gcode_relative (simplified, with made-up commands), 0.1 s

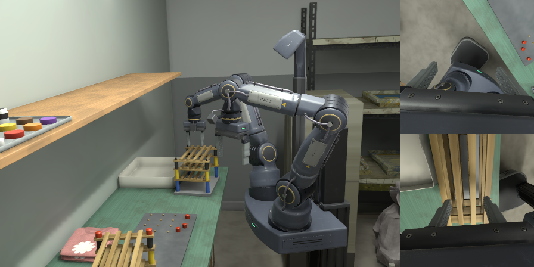R 327 -519 257, 0 0 -100, -95 33 0, 60. L 297 241 410, 0 0 -100, 50 -87 0, 110. Base. Camera 556 1429 793, -13 -96 -24, -99 14 -4

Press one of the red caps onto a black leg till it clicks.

T1 G91 G1 X5.6 Y22.1 Z-5.8 A0.0 B0.0 C1.8 S32.9
